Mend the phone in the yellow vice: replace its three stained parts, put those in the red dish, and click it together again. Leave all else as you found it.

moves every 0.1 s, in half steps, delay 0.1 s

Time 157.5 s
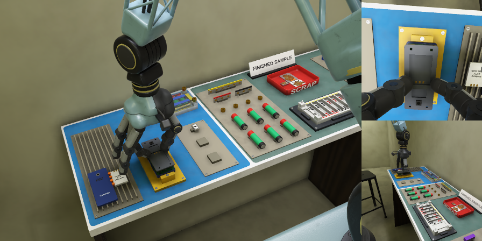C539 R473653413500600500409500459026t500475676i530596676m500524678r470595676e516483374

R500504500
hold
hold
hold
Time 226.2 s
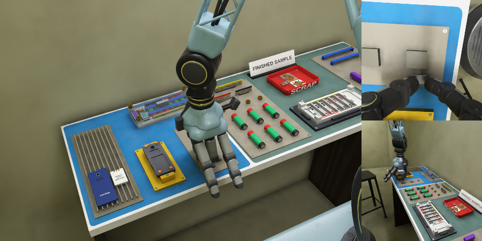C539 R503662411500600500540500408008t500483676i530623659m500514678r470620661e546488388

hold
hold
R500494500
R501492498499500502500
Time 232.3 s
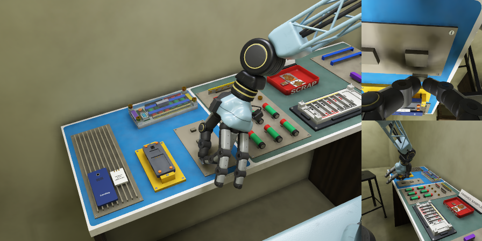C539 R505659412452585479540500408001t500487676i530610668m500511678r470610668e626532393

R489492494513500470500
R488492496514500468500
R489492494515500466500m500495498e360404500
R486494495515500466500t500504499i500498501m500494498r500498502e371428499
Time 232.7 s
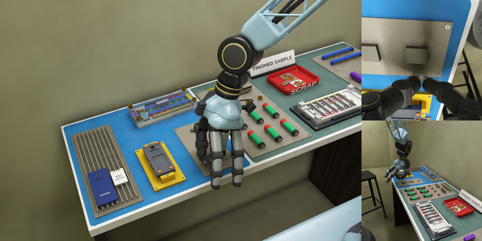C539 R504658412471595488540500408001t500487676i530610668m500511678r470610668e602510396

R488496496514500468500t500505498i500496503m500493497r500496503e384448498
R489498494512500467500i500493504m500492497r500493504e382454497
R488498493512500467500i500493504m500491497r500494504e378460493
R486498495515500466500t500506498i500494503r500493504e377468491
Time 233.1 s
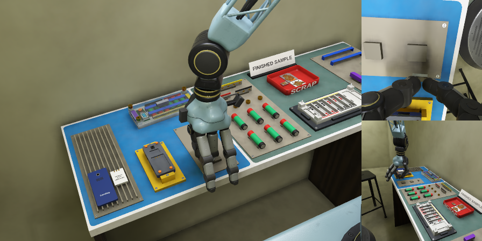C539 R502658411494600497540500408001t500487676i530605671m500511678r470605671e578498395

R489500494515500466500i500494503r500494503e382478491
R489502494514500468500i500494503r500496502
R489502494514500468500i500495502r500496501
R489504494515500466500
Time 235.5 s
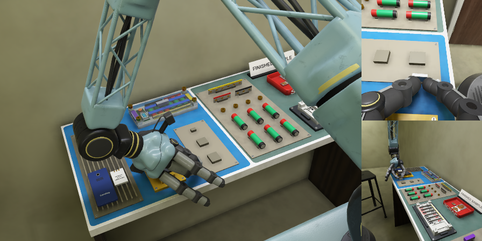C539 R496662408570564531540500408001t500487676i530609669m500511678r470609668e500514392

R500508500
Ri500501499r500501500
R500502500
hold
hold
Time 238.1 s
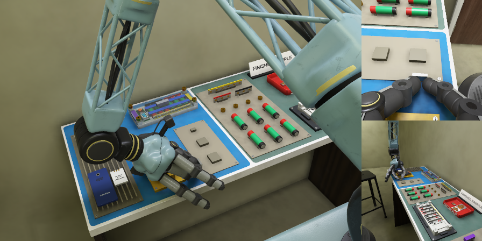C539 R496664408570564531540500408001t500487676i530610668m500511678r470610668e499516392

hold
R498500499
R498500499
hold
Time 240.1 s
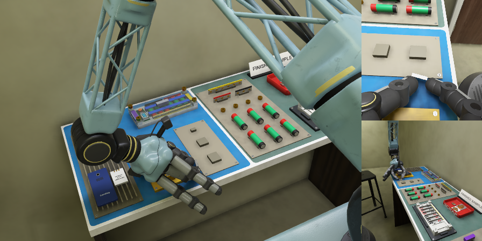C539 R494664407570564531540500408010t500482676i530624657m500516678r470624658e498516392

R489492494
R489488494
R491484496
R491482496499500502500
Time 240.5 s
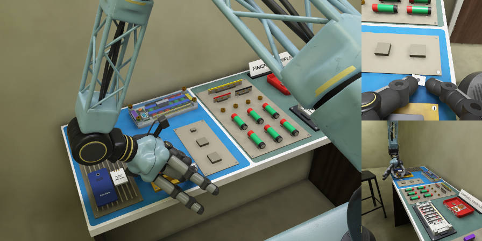C539 R493663406570564531540500408010t500482676i530624657m500516678r470624658e497515391

R497484498494500511500
R506488502490500520500
R514488505486500529500e582450514
R512488507485500534500e598446513
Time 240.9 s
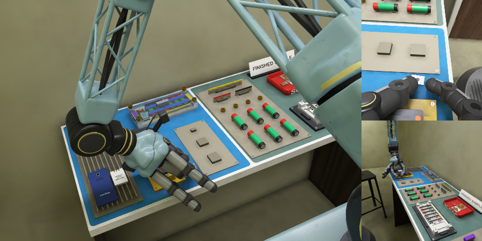C539 R492660406565570529540500408010t500482676i530624657m500516678r470624658e502510391

R511490506484500535500
R514492505482500537500
R514492505482500537500
R515494506484500538500
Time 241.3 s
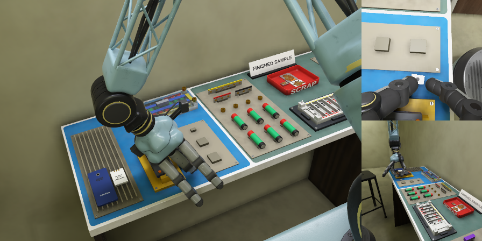C539 R494658407546586520540500408010t500482676i530624657m500516678r470624658e522499392

R514500505485500536500
R514502505484500535500
R514504505484500535500e613496512
R515504506484500535500e615504513
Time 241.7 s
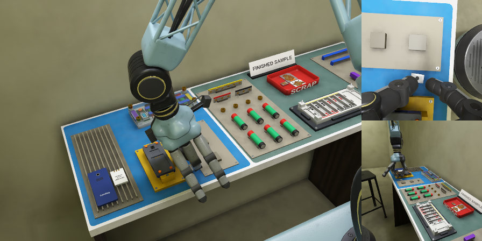C539 R496658407523597510540500408010t500482676i530624657m500516678r470624658e542494393

R514504505487500530500e599510511
R509504504490500523500e578512509
R504504501495500514500e546510505
R502502501
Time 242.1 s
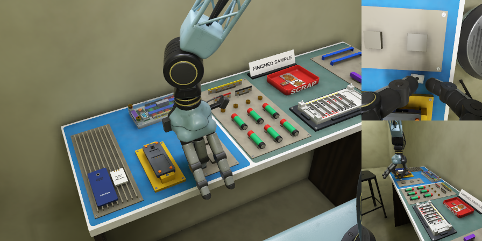C539 R498659408502600501540500408010t500482676i530624657m500516678r470624658e562495395

R500500500499500502500
hold
hold
hold
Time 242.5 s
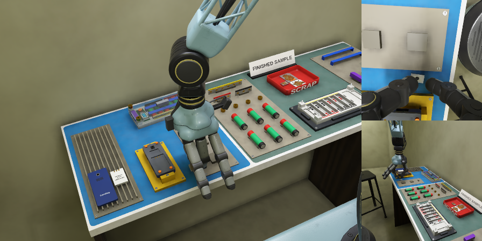C539 R498659408500600500540500408010t500482676i530624657m500516678r470624658e564496395

R497504500500512500500
R493506502500522500500
R490510503500518500500
R492510501
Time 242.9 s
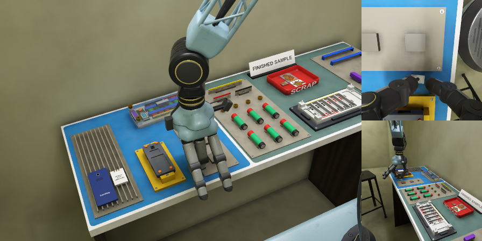C539 R497660409500600500531500405010t500482676i530624657m500516678r470624658e562496396

R494512501
R499512502t500502500m500499500
R500512500t500505500m500495500
Rt500505500
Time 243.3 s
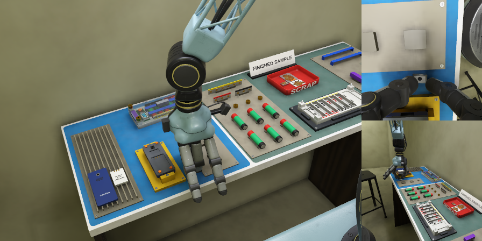C539 R496663409500600500530500405009t500483676i530624657m500515678r470624658e560498397

Rt500505500m500495500
R500502500t500505500m500495500
R500502500t500501499m500498499
Rt500503498i500497502m500494497r500499501
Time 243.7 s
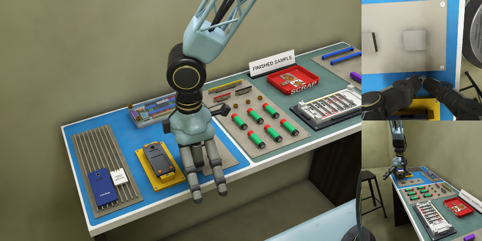C539 R496663409500600500530500405001t500487676i530624657m500512679r470624658e560498397

Rt500506497i500493506m500489495r500495504
Ri500492506r500491508
Ri500492506
R500498500i500492506r500492506
R500492500i500492505r500492506
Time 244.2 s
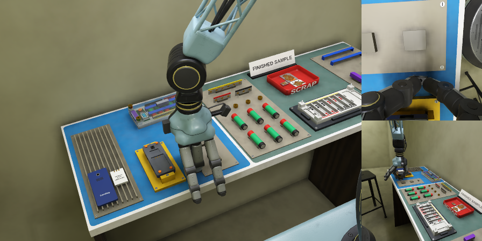C539 R496663409500600500530500405001t500487676i530616663m500512678r470616664e560498397

R500484500i500492505r500492505
R500478500i500492505
R500476500i500492504r500497502
R500478500498502499500i500492504r500495503
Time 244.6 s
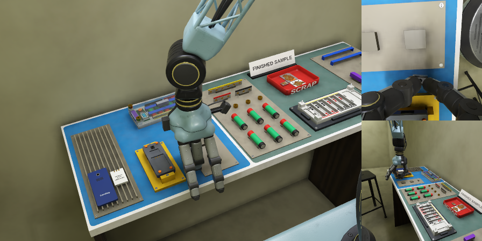C539 R496660409500600500530500405001t500487676i530606670m500511678r470607671e561496396

R498476499498512499500i500493504
R496472502500524500500r500497501
R490472503500532500500i500495503r500498501
R482476507500536500500r500497501
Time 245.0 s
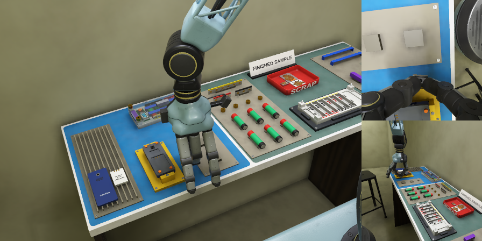C539 R496655409500600500522500402001t500487676i530598675m500511678r470602673e562492393

R476484509500538500500
R472488511500536500500r500497501
R472492511500536500500r500496502
R472496511500536500500
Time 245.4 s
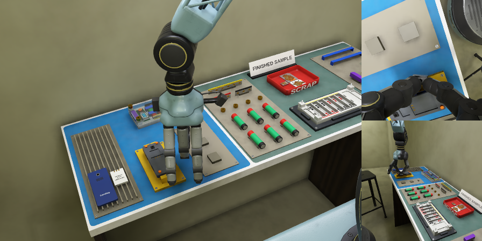C539 R491651411500600500495500400001t500487676i530595676m500511678r470599675e558489390

R470498513500536500500
R470500510500536500500
R470500510500538500500
R470500510500538500500e470502500
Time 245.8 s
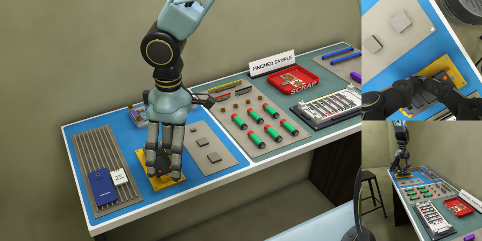C539 R485651413500600499469499405001t500487676i530595676m500511678r470596676e551489390

R469500512500536500500e470502500
R470500513502536501500e470502500
R470500510503536500500e468502499
R470500510501536498500e467504498
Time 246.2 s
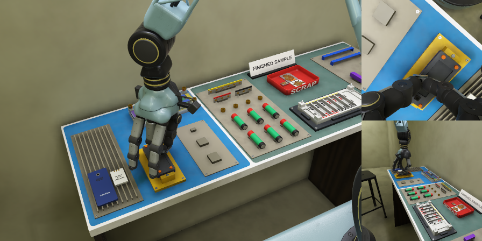C539 R479651415500600499445499417001t500487676i530595676m500511678r470596676e545490390

R470504510500536500500e465506496
R472506511500538500500
R480506507500538500500
R486508505500536500500
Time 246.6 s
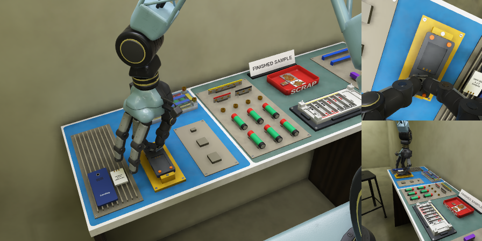C539 R473652418500600500424500435001t500487676i530595676m500511678r470595676e538491390

R495508504502536501500
R499506502502534501500
R500504500500522500500
R501504498
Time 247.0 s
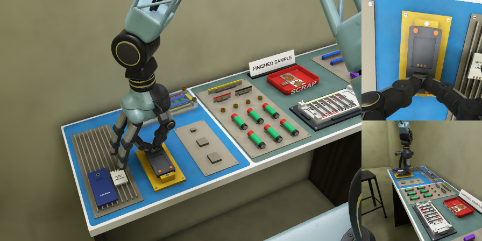C539 R471653419500600500410500457001t500487676i530595676m500511678r470595676e533491388

hold
hold
R500500500
hold
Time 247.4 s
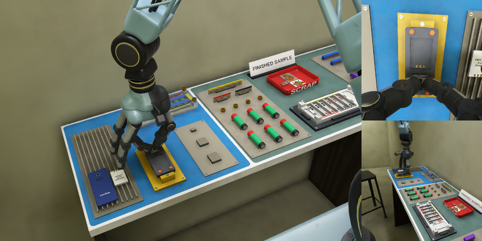C539 R471654418501600500408500460001t500487676i530595676m500511678r470595676e532491388

hold
R500500500502500501500
R502502501
R502506501
R500508500499498502500
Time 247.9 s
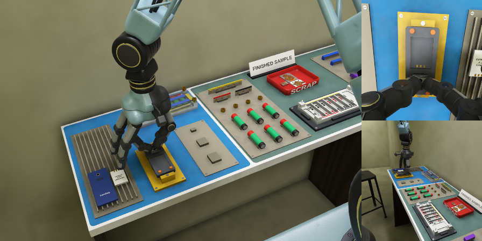C539 R471654419500600500408500460001t500487676i530595676m500511678r470595676e532491388

R500510500
R500510500500500500500
R500508500
hold
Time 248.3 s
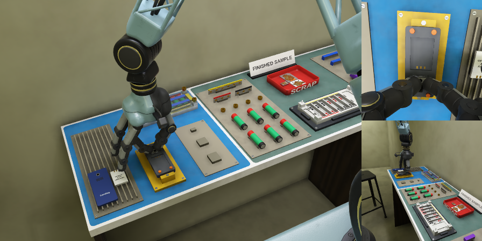C539 R471656419500600500409500460001t500487676i530595676m500511678r470595676e532492389

hold
R500504500t500506498i500502499m500491496r500501499
Rt500502499i500513493m500496498r500512493
Rt500497499i500524486m500502499r500517491
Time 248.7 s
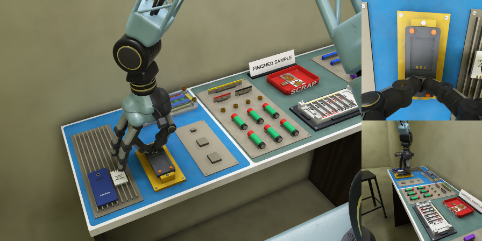C539 R471656419500600500409500460001t500487676i530596676m500511678r470596676e531492389

Rt500495500i500521486m500504500r500522487
Rt500494500i500515489m500505500r500516489
Rt500494501i500509492m500503501r500511490
Ri500506495r500505495
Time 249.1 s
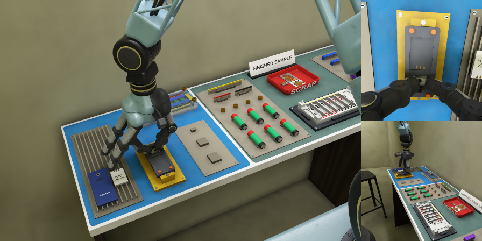C539 R471656419500600500409500460008t500484675i530620661m500515678r470619662e531492389

R501492498t500496501r500504496
R501482498t500495501m500502500
R495478496500504500500t500494501m500505500
R490480493500510500500t500493500m500508500
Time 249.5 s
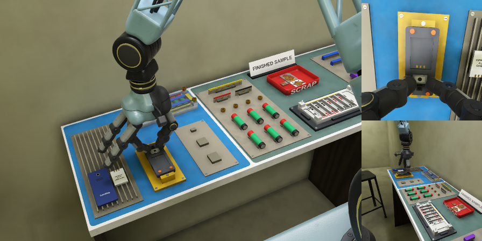C539 R471654418500600500408500460014t500479676i530625657m500517678r470624657e532491388

R480488487500528500500t500492500m500510500
R471494478500550500500
R460498473500564500500
R457498470500568500500
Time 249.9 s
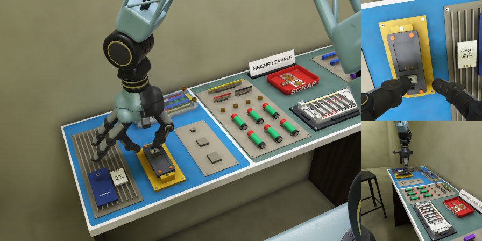C539 R466651415500600500401500485032t500471676i530625657m500526678r470624657e528488385

R457498470500568500500
R458500469500568500500
R457502468500566500500
R457502470499566502500
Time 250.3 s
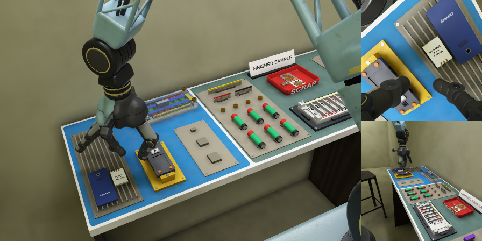C539 R457651409500600500406500534033t500471676i530625657m500527678r470624657e515486377

R462510474499566502500
R470518477500568500500
R478524483500568500500
R489522492502566501500e462510484
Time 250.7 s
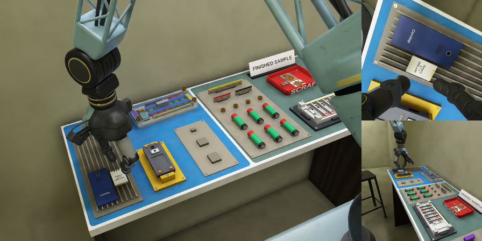C539 R450654403500600500433500575033t500471676i530625657m500527678r470624657e503487371

R498516499502550501500e474508491
R502510501500530500500
R500508500500512500500
R500506500
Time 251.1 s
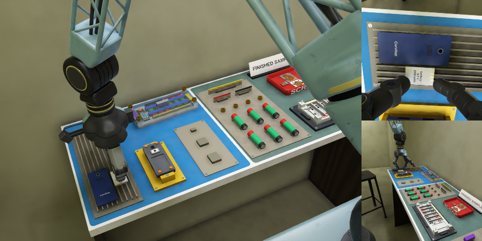C539 R449657403500600500460500592033t500471676i530625657m500527678r470624657e497488368

R501502498500500500500
hold
R500500500
hold
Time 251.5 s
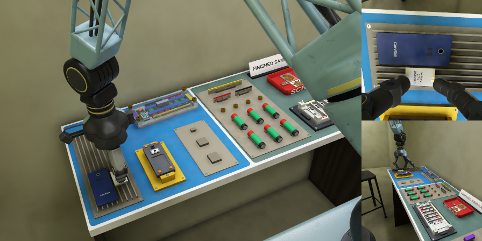C539 R449658403500600500461500592033t500471676i530625657m500527678r470624657e497489368

hold
R500504500
R500510500
R500514500
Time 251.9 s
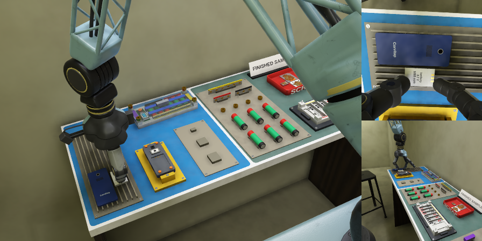C539 R449659403500600500461500592033t500471676i530625657m500527678r470624657e497489368

R500514500t500501500m500499500
R500510500t500504500m500496500
R500506500t500505500m500495500
Rt500505500m500495500
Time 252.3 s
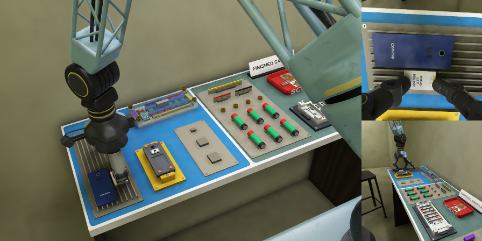C539 R449661403500600500461500592030t500472676i530625657m500525678r470624657e495491369

Rt500501500m500499500
R500504500t500503499i500497503m500494498r500497503
Rt500504499i500493506m500492498r500494505
Ri500493506r500493506
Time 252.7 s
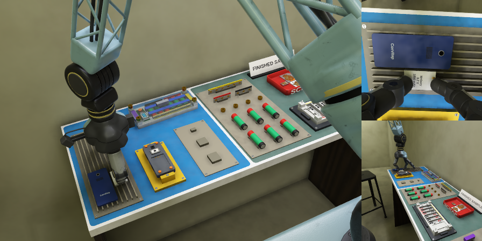C539 R449661403500600500461500592026t500474676i530623658m500523678r470623658e495491369

Ri500492506r500492506
Ri500492506r500492506
R500502500i500492506r500492506
R500500500i500492505r500492505
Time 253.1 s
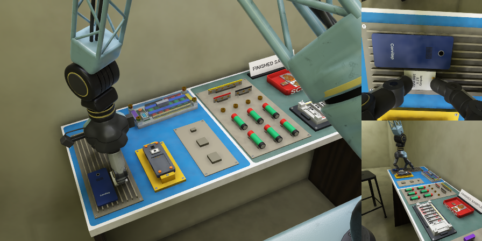C539 R449661403500600500461500592026t500474676i530613666m500523678r470613666e495491369

R501496498i500494504r500492505
R501492498i500495503r500492504
R500486500i500495503r500493504
R500482500
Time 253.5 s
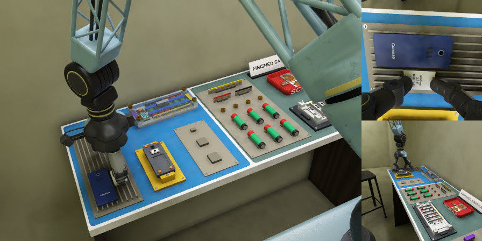C539 R449660403500600500461500592025t500474676i530606671m500523678r470603672e496490369

R506470502
R513458502
R538460509
R570474517
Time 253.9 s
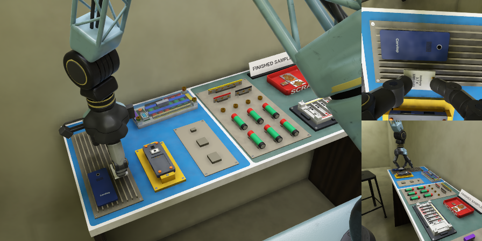C539 R451653403500600500460500592025t500474676i530603673m500523678r470600674e499486367

R591490525
R595498526
R580504520
R560506513
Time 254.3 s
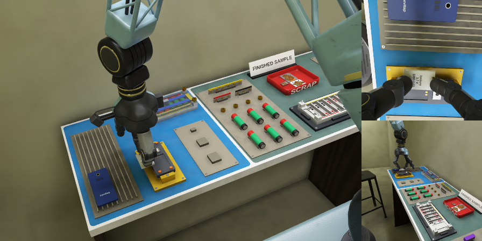C539 R469651408500600500461500592025t500474676i530603673m500523678r470600674e510481369

R536510509
R519514504
R508512503501498498500
R502508501
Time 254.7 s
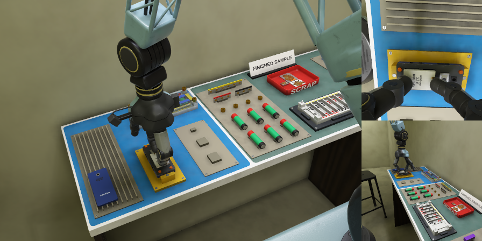C539 R475653410500600500461500592025t500474676i530603673m500523678r470600674e514481371

hold
hold
hold
R500502500499500502500
R502502501
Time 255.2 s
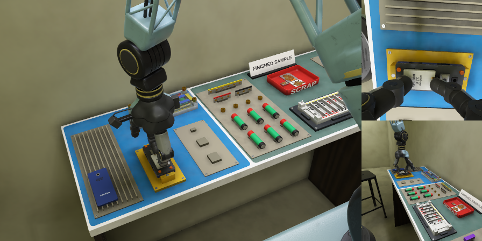C539 R475654410500600500460500592025t500474676i530603673m500523678r470600674e513482371

R502504501
R500504500
R500508500
R500512500
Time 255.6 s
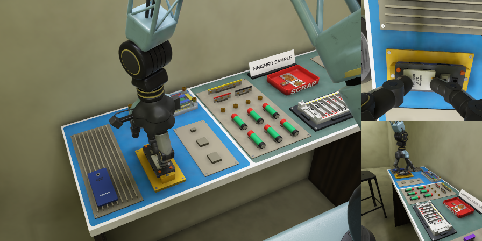C539 R476655410500600500460500592025t500474676i530603673m500523678r470600674e514482373

hold
hold
hold
Ri500500499m500494498r500502499
R500504500t500502499i500509494m500498499r500510494
